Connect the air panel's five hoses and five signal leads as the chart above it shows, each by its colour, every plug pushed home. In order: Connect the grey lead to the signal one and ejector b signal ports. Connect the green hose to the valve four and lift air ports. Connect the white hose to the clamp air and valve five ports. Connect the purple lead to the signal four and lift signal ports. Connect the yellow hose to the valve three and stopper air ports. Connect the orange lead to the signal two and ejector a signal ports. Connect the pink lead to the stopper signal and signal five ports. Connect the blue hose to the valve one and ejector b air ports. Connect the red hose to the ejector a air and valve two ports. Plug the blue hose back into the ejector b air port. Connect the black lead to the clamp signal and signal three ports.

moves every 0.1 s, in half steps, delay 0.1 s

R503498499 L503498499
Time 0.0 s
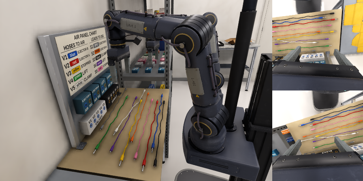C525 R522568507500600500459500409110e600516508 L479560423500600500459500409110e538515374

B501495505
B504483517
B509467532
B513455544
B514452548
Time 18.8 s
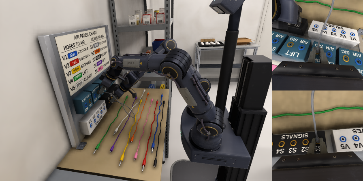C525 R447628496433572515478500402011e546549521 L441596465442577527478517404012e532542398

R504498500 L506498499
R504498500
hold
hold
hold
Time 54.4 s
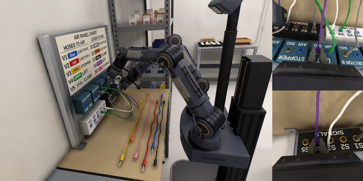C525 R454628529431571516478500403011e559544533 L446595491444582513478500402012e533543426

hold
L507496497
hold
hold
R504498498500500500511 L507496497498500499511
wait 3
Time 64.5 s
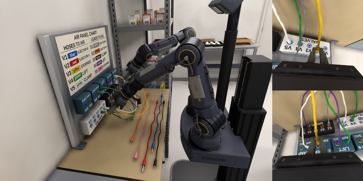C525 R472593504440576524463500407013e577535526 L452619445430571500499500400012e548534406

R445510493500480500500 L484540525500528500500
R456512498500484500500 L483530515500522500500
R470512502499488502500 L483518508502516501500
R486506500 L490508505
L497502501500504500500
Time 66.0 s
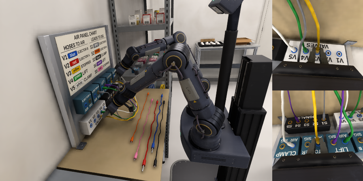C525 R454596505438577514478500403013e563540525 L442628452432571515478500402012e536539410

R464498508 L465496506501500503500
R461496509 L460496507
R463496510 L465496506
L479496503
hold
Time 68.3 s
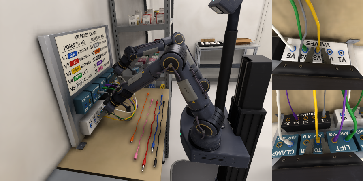C525 R450595506437577514478500402023e560541525 L438628453431571516478500402023e533541410

hold
R503500499
hold
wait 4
R500498500
R498498499
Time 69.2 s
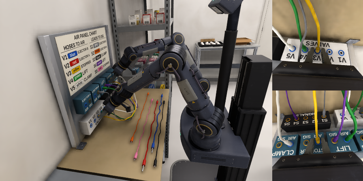C525 R450595505437577514478500402023e560541525 L438628453431571516478500402023e533541410

hold
hold
hold
R518480497500502500500 L518482497500498500500
R535462496500506500500 L534464491500494500500
R554454501502518501500 L540452483500484500500
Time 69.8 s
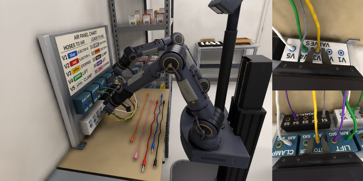C525 R450594505437577514477500403023e560541525 L439627452431571515479500402023e534540410

R562460511502532501500e537484495 L536450478498472499500
R568470524501538503500 L533450471499466497500
R571482533501538503500 L531452466499464497500
R576494541502538501500 L535458463499462497500
R577504547502540501500 L540464466499462497500
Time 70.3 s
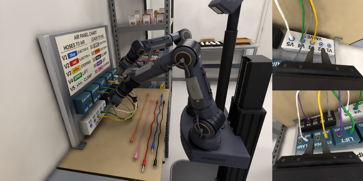C525 R466585509442575530453499412023e572536524 L448614446430572499502500400023e545535406

R574514547502538501500 L546474468499464497500
R575522550502538501503 L553482470501464498503
R570530550502538501500 L557490470501464498500
R567536552502538501500 L557498470499462497500
R560542550502538501500 L553506470499464497500
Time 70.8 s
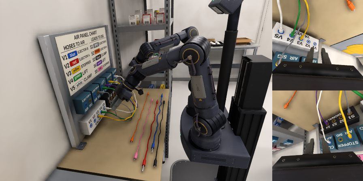C525 R486590522455574550425499434023e582534526 L461608437436573476535500406023e552533404

R558548551503538499500 L551510468501464498500
R554552549503538499500 L552516467501464498500
R550556548503538499500 L548522469501464498500
R548562547502538501500 L545530470501462498500
R544564547502538501500 L542534472501462498500
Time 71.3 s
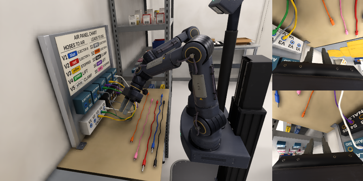C525 R501604536475573564407500463026e583534527 L474612429449575457564500423026e554532405

R540566545503538499500 L537538476501464498500
R536566540503536499500 L532542480501466498500
R527560532502532501500 L522542483501470498500
R519552522502528501500 L516540486503474499500
R512540515500520500500 L508532491503480499500
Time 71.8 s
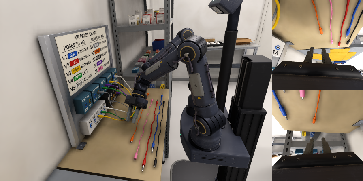C525 R510621547497571570400500496026e574536526 L483622423466576444585500448026e551533413

R507530507500514500500 L504524493501484498500
R505516503500508500500 L502514497
hold
hold
R501498498
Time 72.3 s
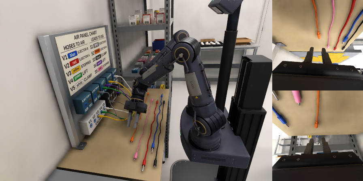C525 R512628549506571570400500508026e568537524 L484628421473576441591500458026e547535417

hold
hold
hold
R501500498
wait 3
R501516506500498500500 L499516494500496500500
R502534511500496500500 L498534489500494500500
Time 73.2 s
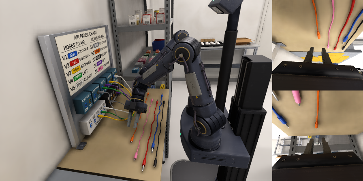C525 R512629549505571570400500508026e567538524 L483628421473577441591500458026e547535417

R503546514500494500500 L498548489e472514518
R504546509 L498548492502496501500
R504544505500498500500 L500546496
R502540501 L501542498
R503534499 L501534498
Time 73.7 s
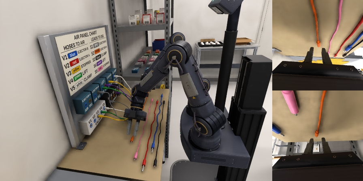C525 R512640552503571571400500505026e561540524 L483641419476577441593500462026e541538422

R501526498 L501526498
R503512499 L503512499
L503504499
hold
hold
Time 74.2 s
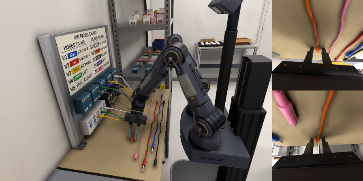C525 R512645552503571571400500505026e557542523 L483645419476577441592500462026e538540425

R501500498500500500474 L501498498500500500474
hold
hold
hold
hold
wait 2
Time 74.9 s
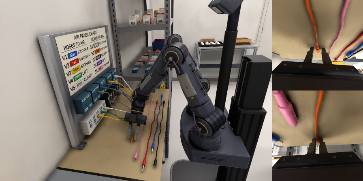C525 R512645552503571571400500505011e557542523 L483645419476577441592500462026e538540425

hold
hold
hold
hold
hold
R500472500500498500500 L503474499500502500500
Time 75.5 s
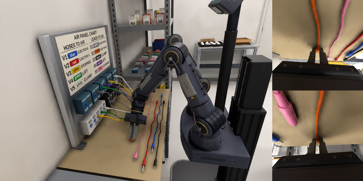C525 R512645552503571571400500505011e557542523 L483645419476577441592500462012e538540425

R499446497502492501500 L500450500500506500500
R499424483502482501500 L496436502500518500500
R494414465502470501500 L491432504500530500500
R489414446503466499500 L487432506500536500500
R485416431503464499500 L482430510503538499500
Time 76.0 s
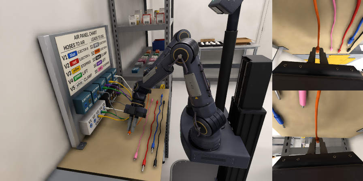C525 R511629547491570571401500488011e570537525 L481631420467577446585500448012e545536416

R480424423503464499500 L477434509503536499500
R477428421502464501500 L476438508501536498500
R472430418502464501500 L473440509501538498500
R468434420502464501500 L471442508501536498500
R457440425502464501500 L467442507501536498500
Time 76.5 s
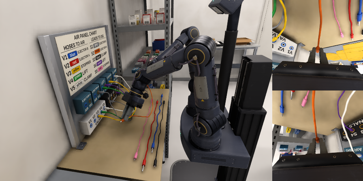C525 R504609526468569565410500456011e582533525 L474615423451579462562500422012e555533401

R445450434500464500500 L463444510500536500500
R431468449500462500500 L460450515502538501500
R421486464500462500500 L458454518500538500500
R414506476499462502500 L456458521499538502500
R411526486497464501500 L453464525499536502500
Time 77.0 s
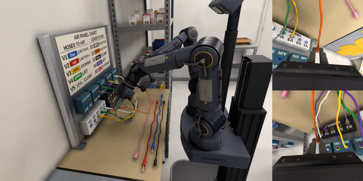C525 R484601511447569549433501426011e577534522 L462600427441579482529500404012e557533393

R415546491498462499500 L451468528501538503500
R424562489498462499500 L450474530500538504500
R433576486498462499500 L453478529500536504500
R441582484498464499500 L453484529500534504500
R452574486498468499500e447526509 L455494526501530503500
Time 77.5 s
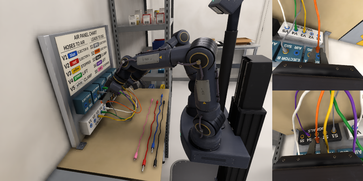C525 R465615508436570530458501409012e567537522 L450594434437577501499500400012e554534394

R459562490498472499500 L460502522501526503500
R466546497500478500500 L468506517501522503500
R474528500499486502500 L474508512502516501500
R487514501 L485504505500508500500
R497504501500498500500
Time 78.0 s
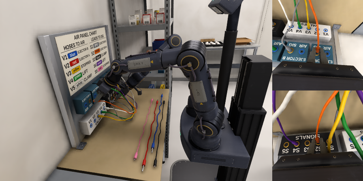C525 R455628506431571516477500403012e556543523 L440596439437577514479500402012e546536396

hold
hold
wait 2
R503500502
hold
hold
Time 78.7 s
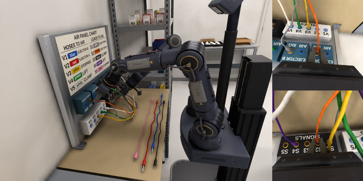C525 R455628506431571516478500403012e555543524 L440596439437577514479500402012e546536396

hold
R492498502 L493498503500502500500
R481496504 L482498505
R477498507 L477500507
R477496507 L479498508
R477496507 L478496505
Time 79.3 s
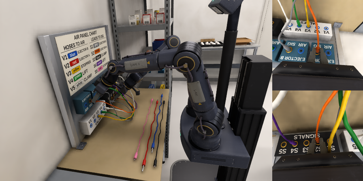C525 R451628507431571516478501402012e553545524 L437596440438577514478500403012e543537398

R474496507 L472496506
R477496507499500502500 L475496506502500504500
hold
hold
R496498502 L496496502
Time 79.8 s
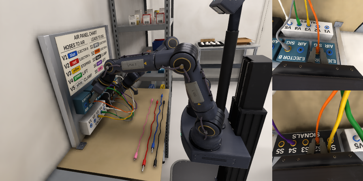C525 R449628508433572516478500403012e551547524 L434596440439578514478500403012e540538400

R504498500 L506498499
R506498499 L507498500
R504498500
hold
hold
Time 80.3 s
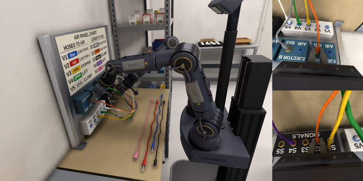C525 R449628508431571516478500402012e552546524 L434596440437577515478500402012e541537399

hold
R504498500
R507496500
hold
hold
R507496500500500500511 L506498499500500500511
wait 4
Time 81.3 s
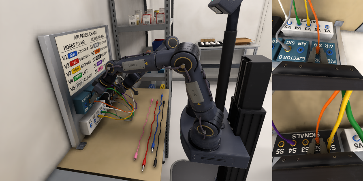C525 R450628508431571516478500402017e552545524 L435596440437576515478500403017e542537398

hold
hold
L502498501
hold
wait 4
R500500500
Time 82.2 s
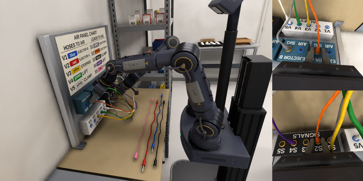C525 R450628508431571516478500402023e552545524 L435596440437577515478500403023e542537398

hold
hold
hold
R518480497500502500500 L517480496500498500500
R534462495500506500500 L531464492500494500500
R542446501499516502500 L541458484500482500500
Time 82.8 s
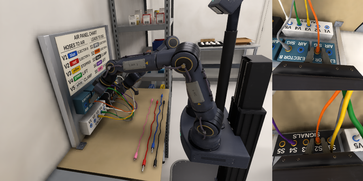C525 R451627507431571516477500403023e553545524 L436595440437577514478500402023e543537398

R544442514500526500500 L542466475498470499500
R540440523500534500500 L540480466498464499500
R539438527502538501500 L542490460500462500500
R542442527501536503500 L541500458501462498500
R545444522501536503500 L543508454501464498500
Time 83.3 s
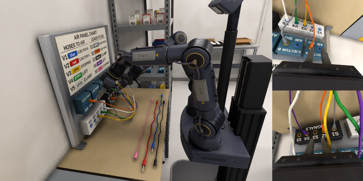C525 R462612511436570532455500411023e564539522 L446588432436577498504500400023e552534396

R555452514502536501500 L546518454499464497500
R561460505502536501503 L547526452498462499500
R567470500502536501500 L548532455500462500500
R571478496503536499500 L549536453500462500500
R574492495501534498500 L551538454500462500500
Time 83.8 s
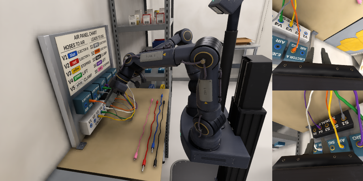C525 R478599514451569553426499432023e572535519 L459594419442578475541501409023e558533392

R575504498500534500500 L550542456500462500500
R574516502500534500500 L548544457500464500500
R574526507500536500500 L549544460498464499500
R573536511499536497500 L550544458498462499500
R568542512499534497500 L549544460500464500500
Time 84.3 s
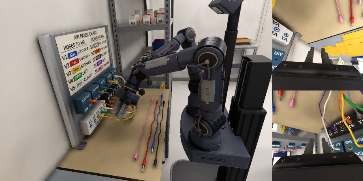C525 R497603514470569566409499459026e575534517 L472606407454577456569500428023e559533391

R565548513498534499500 L551548461500462500500
R561552515497534501500 L551548461500462500500
R555558518498534499500 L546550465498464499500
R546560517497534498500 L541548469497466501500
R534556514498530499500 L531544474499468502500
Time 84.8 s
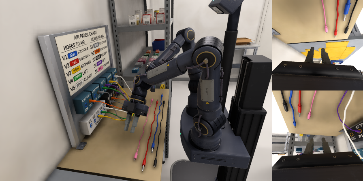C525 R512615518490570571401500486026e572534516 L483618398469577444588500452023e558533393

R525548513498524499500 L522540481500472500500
R515538510497518501500 L512532489500480500500
R508530505499514502500 L506524494500486500500
R505516503500508500500 L504512498500492500500
hold
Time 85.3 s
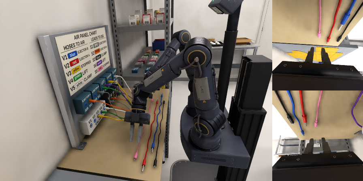C525 R517627521505571571400500507026e565537513 L488628393482577438596500473023e552534400

hold
hold
R501516506500498500500e490504505 L502516497500498500500
R502534511500496500500 L501534491500494500500
R503548514 L501546491
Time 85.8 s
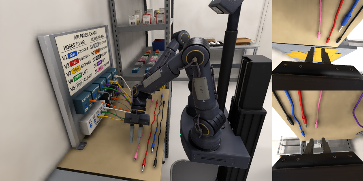C525 R517629521505571571400500508026e564537513 L488630393484577438597500475023e550534401

R502548508499498502500 L502548494500498500500
R504544505499498502500 L502544497500498500500
R502540504 L501540498
R502534501 L503532499
R503526499 L503526499
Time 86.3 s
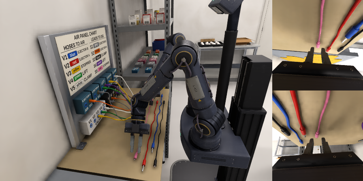C525 R518641523504571571400500506026e557540511 L488642391486576437598500478023e542536408

R503514499 L502514501
hold
hold
R500498500500500500474 L502498501502500501477
hold
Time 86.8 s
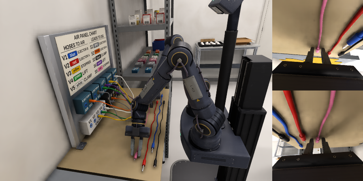C525 R518645523504571570400500506026e555542510 L488645391486577437598500478023e539538410

L503498499500500500500
hold
hold
hold
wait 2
R503476499500498500500 L502474501500502500500
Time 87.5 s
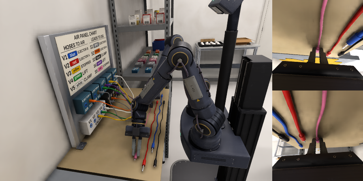C525 R518645523504571570400500506011e554542510 L488645391486577438598500478011e540537410

R502456501499494502500 L501446506500506500500
R498450506498484506500 L502424523500516500500
R492462512499474509500 L503420544500528500500
R486472517501470510500 L500422567500534500500
R484478521499470509500 L500430578500532500500
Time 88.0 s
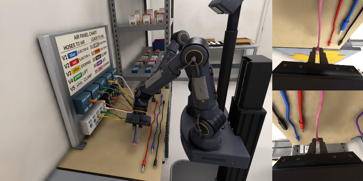C525 R516636525491571569400495491011e564537514 L488629398476577441593500463011e551534401

R481484523497472508500 L502436587500530500500
R479488525496472510500 L501438591500530500500
R478490524496472510500 L501442591500530500500
R476490523496472510500 L501444591500530500500
R472488522496472510500 L500444593500532500500
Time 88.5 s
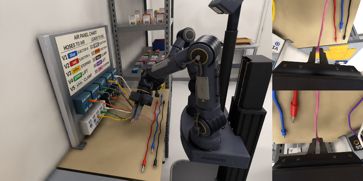C525 R510632531467571562407487466011e575534522 L488613421461577450579500438011e557532398

R469488523495472508500 L499444594500532500500
R468490525495472508500 L498444596500532500500
R466492523495472508500 L496446595500532500500
R465492521495472508500 L494450596500532500500
R463490521495470508500 L492452599502532501500
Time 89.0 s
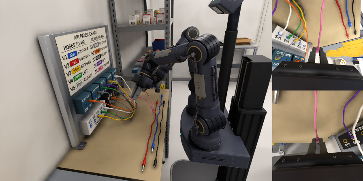C525 R500630538446570546422478442011e585534530 L487597449447577465555500416011e557532405

R461492520495470508500 L489458600502532501500
R458492518493472507500 L485462602502532501500
R457492515494472506500 L480468601500532500500
R455492511493472507500 L477472604500532500500
R454492506493472507500 L472480603501532503500
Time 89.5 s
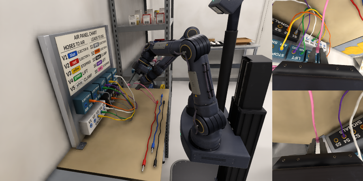C525 R488628543432568526441469425011e586535533 L482587477439577482528500404011e553533418

R450492501493472507500 L468488603501534503500
R447490494494472506500 L461498598502534501500
R444490488492472505500e455502481 L455506597502532501500
R443490485492472505500e447504471 L447516587502532501500
R442494482492472505500e445510482 L442524579502532501500
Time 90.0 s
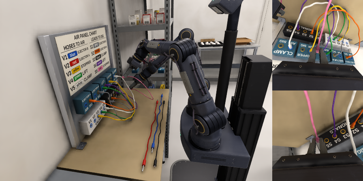C525 R475627542425566505461462416011e579536532 L473587502436577499502500400011e547538431

R449498484492476505500e450516497 L441528559502528501500
R458502488493480503500e456516503 L447528542502524501500
R469504492495486504500e463516505 L456524524502518501500
R477506495496490502500e471514505 L466520512502514501500
R488502497499494502500 L482510503
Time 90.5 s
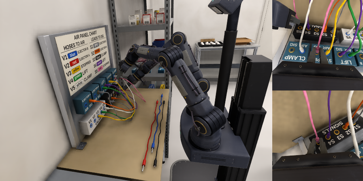C525 R464628540424564487478456413011e567539530 L459594515437577513480500402011e536546439

hold
hold
hold
hold
hold
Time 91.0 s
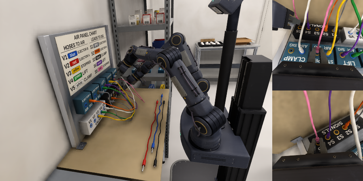C525 R462628540424563485480456412011e565541531 L457595515437577515478500402011e534547439

R502498497
R500496496 L500500496
hold
R501498498
hold
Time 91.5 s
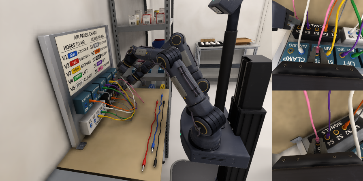C525 R462628539424563485480456412011e565540530 L457595515437577514478500402011e534547439

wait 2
R493498500 L493498500
R482498503 L483498501499500502500
R476498504 L477498502
R477496502 L476498504
R479496503500500500500 L477496502
